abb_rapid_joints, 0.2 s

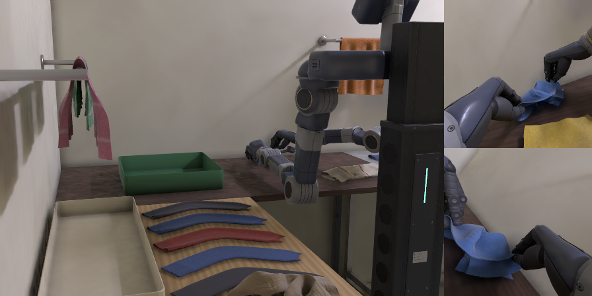R joints -11 57 -14 24 100 -25 -92, 757 88 44, 50 46 -73, 54 50 68, 0, tips 14 40 125, 20 51 126, 4 44 124, -13 47 122, -27 49 109. L joints 21 12 -23 84 11 -8 7, 648 192 35, 75 -17 -64, -66 -16 -74, 0, tips 15 -38 126, 21 -52 126, 4 -50 126, -12 -47 122, -28 -49 110. Torso joints 474. Base. Camera -1286 880 468, 95 -26 -19, -26 -96 0
T_ROB_R: MoveAbsJ [-11.4,56.5,-14.3,24.1,99.9,-24.9,-92.4], vmax, fine, tool0;
T_ROB_R: g_MoveTo 0.0;
T_ROB_R: Set_thumb [13.9,40.3,124.5];
T_ROB_R: Set_index [19.5,50.6,125.6];
T_ROB_R: Set_middle [4.3,44.3,124.1];
T_ROB_R: Set_ring [-12.9,47.2,121.9];
T_ROB_R: Set_little [-27.5,49.3,109.4];
T_ROB_L: MoveAbsJ [21.3,11.9,-22.9,83.5,10.6,-8.0,7.3], vmax, fine, tool0;
T_ROB_L: g_MoveTo 0.0;
T_ROB_L: Set_thumb [15.1,-38.1,125.6];
T_ROB_L: Set_index [20.8,-51.8,126.1];
T_ROB_L: Set_middle [4.2,-50.1,125.6];
T_ROB_L: Set_ring [-12.1,-47.2,121.7];
T_ROB_L: Set_little [-27.8,-49.2,109.5];
Set_torso [474.0];
Set_base [0.0,0.0,0.0];

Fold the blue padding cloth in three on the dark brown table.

T_ROB_R: MoveAbsJ [-11.4,56.7,-14.1,23.8,100.0,-25.0,-92.7], vmax, fine, tool0;
T_ROB_R: Set_thumb [17.1,58.9,117.5];
T_ROB_R: Set_index [19.4,37.6,120.8];
T_ROB_R: Set_middle [4.7,42.3,123.0];
T_ROB_R: Set_ring [-12.8,47.6,121.9];
T_ROB_R: Set_little [-27.5,49.2,109.4];
T_ROB_L: MoveAbsJ [21.6,11.9,-23.2,83.4,10.9,-7.9,7.1], vmax, fine, tool0;
T_ROB_L: Set_thumb [16.8,-60.5,116.9];
T_ROB_L: Set_index [19.7,-38.1,121.1];
T_ROB_L: Set_middle [4.7,-44.6,122.8];
T_ROB_L: Set_ring [-12.1,-47.7,121.6];
T_ROB_L: Set_little [-27.7,-49.1,109.5];
Set_base [-0.1,0.0,0.0];
